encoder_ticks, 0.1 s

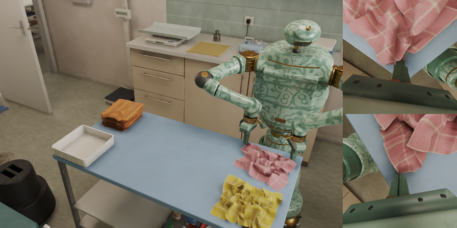R joints 93 35 -109 126 -141 91 -12, 372 -126 28, 11 -2 -99, 98 -16 11, 2. L joints 105 27 -125 118 -121 70 12, 388 120 13, 1 1 -100, -87 -49 -2, 0. Torso joints 298. Base. Camera 1689 172 1001, -74 -42 -52, -49 87 -2
3102,2450,804,3486,440,3084,1916,2,3246,2360,628,3391,672,2847,2185,0,298,0,0,2048

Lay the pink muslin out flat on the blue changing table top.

3103,2450,804,3486,441,3084,1916,6,3241,2363,629,3390,680,2847,2183,4,298,0,0,2048
